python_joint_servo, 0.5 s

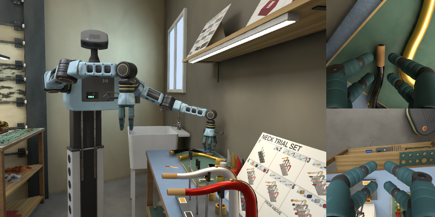R joints 101 5 -107 41 -70 88 66, 612 -84 285, 0 0 -100, -84 54 0, 9, tips 19 -13 131, 19 12 131, -19 13 131, -19 -13 131. L joints 26 61 -18 45 65 -81 74, 396 639 56, -1 -4 -100, 27 -96 3, 21, tips 18 19 131, 19 -19 131, -19 -18 131, -19 18 131. Torso joints 826. Base. Camera 1479 -553 427, -80 60 -7, 60 80 1
right.servo_j([1.765, 0.086, -1.874, 0.713, -1.230, 1.532, 1.156])
right.gripper.move(0.009)
right.move_thumb(0.019, -0.013, 0.131)
right.move_index(0.019, 0.012, 0.131)
right.move_middle(-0.019, 0.013, 0.131)
right.move_ring(-0.019, -0.013, 0.131)
left.servo_j([0.449, 1.060, -0.312, 0.789, 1.140, -1.408, 1.295])
left.gripper.move(0.021)
left.move_thumb(0.018, 0.019, 0.131)
left.move_index(0.019, -0.019, 0.131)
left.move_middle(-0.019, -0.018, 0.131)
left.move_ring(-0.019, 0.018, 0.131)
torso.move(0.826)
base.move(0.000, 0.000, 0.000)

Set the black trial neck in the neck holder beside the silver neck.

right.servo_j([1.762, 0.076, -1.874, 0.696, -1.229, 1.535, 1.150])
left.servo_j([0.538, 0.961, -0.354, 0.601, 1.075, -1.321, 1.211])
left.move_middle(-0.019, -0.019, 0.131)
left.move_ring(-0.019, 0.019, 0.131)
